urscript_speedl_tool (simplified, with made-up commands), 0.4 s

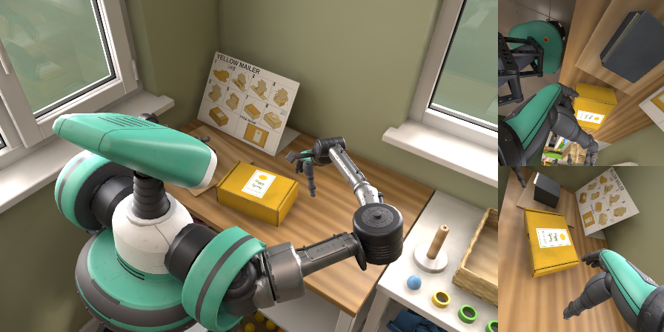R 167 904 923, 1 100 -8, -27 9 96, 96, tips 15 -12 123, 21 106 124, 4 107 125, -13 107 122, -28 104 102. L -159 908 1050, 92 30 24, 21 -92 32, 71, tips 15 12 123, 15 -105 124, 6 -43 74, -10 -40 66, -21 -39 60. Base. Camera 1886, -1 67 74, 100 1 0

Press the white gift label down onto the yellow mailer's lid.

halt
